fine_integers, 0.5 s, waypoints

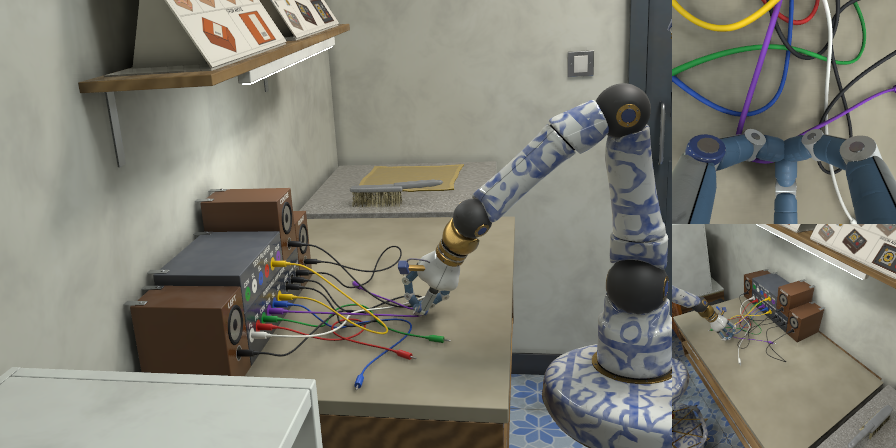R 485 44 20, 52 -15 -84, 15 -95 27, 0, tips 0 -6 134, 5 3 135, -6 5 134. Base. Camera 76 1474 687, 35 -89 -30, -93 -34 -8
48535,4382,1989,28014,3206,7655,0,0,-633,13398,473,325,13457,-598,542,13424,0,0,0

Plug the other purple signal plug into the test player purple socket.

48463,4255,1985,28011,3285,7654,2797,0,-2419,13180,1769,1051,13238,-1900,1113,13262,19,0,-1
